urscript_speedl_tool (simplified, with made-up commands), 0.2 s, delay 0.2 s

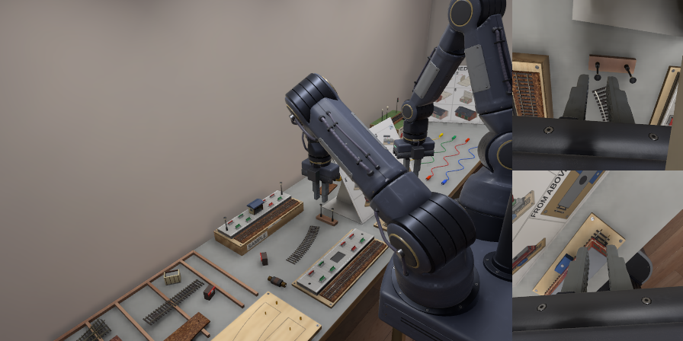R 442 615 1068, 0 100 0, 100 0 -1, 19. L 143 636 1015, 0 100 -1, 72 0 -70, 19. Base. Camera 720, -5 46 89, 100 10 0

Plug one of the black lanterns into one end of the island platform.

right: speedl(in_tool([0.000, 0.000, 0.000, 0.00, 0.00, 0.00]), a=5)
right: rq_move(210)
left: speedl(in_tool([-0.002, 0.003, 0.073, 0.00, 0.00, 0.00]), a=5)
left: rq_move(210)
set_base([0.000, 0.000, 0.00])
